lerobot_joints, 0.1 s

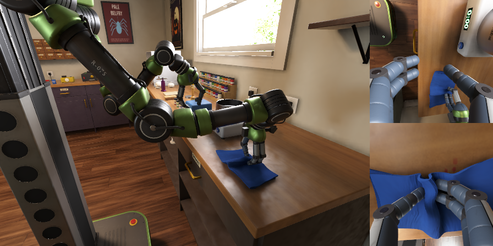R joints 14 30 71 -139 106 -93, 630 -286 883, 0 0 -100, -3 -100 0, 12, tips 0 -16 145, 12 14 146, -12 12 146. L joints -41 15 120 -29 -92 -153, 493 -48 1049, 18 -1 -98, 98 -2 18, 38, tips 0 28 145, 12 -27 147, -12 -27 146. Torso joints 650. Camera 232 -733 1257, 29 88 -38, 95 -32 -2
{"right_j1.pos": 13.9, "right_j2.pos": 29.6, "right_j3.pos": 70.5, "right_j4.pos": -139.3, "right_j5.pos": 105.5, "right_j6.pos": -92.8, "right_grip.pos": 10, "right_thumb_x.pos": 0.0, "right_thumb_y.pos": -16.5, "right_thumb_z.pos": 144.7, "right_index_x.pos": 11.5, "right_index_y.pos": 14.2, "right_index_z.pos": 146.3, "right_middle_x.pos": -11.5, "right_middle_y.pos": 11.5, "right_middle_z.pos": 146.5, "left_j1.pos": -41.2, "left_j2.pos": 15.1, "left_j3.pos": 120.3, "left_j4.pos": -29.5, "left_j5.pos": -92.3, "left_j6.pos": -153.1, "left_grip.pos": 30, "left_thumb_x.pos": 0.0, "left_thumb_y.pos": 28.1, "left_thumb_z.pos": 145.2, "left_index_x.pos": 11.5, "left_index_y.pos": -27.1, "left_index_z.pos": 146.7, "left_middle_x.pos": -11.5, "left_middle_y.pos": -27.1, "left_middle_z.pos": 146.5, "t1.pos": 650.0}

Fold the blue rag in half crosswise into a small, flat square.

{"right_j1.pos": 13.7, "right_j2.pos": 29.4, "right_j3.pos": 74.9, "right_j4.pos": -138.5, "right_j5.pos": 106.9, "right_j6.pos": -87.9, "right_grip.pos": 0, "right_thumb_x.pos": 0.0, "right_thumb_y.pos": -9.0, "right_thumb_z.pos": 142.7, "right_index_x.pos": 11.5, "right_index_y.pos": 7.7, "right_index_z.pos": 144.6, "right_middle_x.pos": -11.5, "right_middle_y.pos": 4.8, "right_middle_z.pos": 144.2, "left_j1.pos": -41.3, "left_j2.pos": 15.1, "left_j3.pos": 120.4, "left_j4.pos": -29.5, "left_j5.pos": -92.3, "left_j6.pos": -153.1, "left_grip.pos": 30, "left_thumb_x.pos": 0.0, "left_thumb_y.pos": 29.1, "left_thumb_z.pos": 145.2, "left_index_x.pos": 11.5, "left_index_y.pos": -27.8, "left_index_z.pos": 146.4, "left_middle_x.pos": -11.5, "left_middle_y.pos": -27.2, "left_middle_z.pos": 146.4, "t1.pos": 649.9}
